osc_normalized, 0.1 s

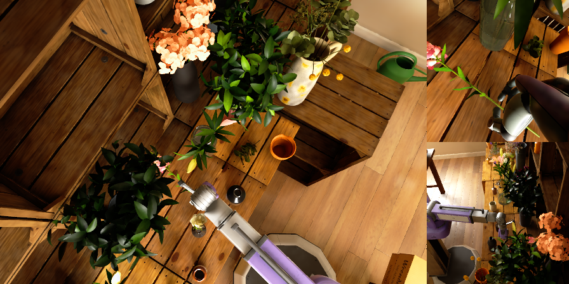R 644 -131 52, 20 48 -86, -14 -85 -51, 2, tips 18 33 104, 18 63 105, 6 36 87, -9 31 78, -19 32 70. Camera 531 -54 1344, 13 -23 -97, -86 -51 1

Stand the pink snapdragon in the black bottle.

[0.001, -0.003, -0.015, 0.000, 0.000, 0.000, 0.95, 0.000, 0.000, 0.000, 0.000, 0.000, 0.000, 0.000, 0.000, 0.000, 0.000, 0.000, 0.000, 0.000, 0.000, 0.000]
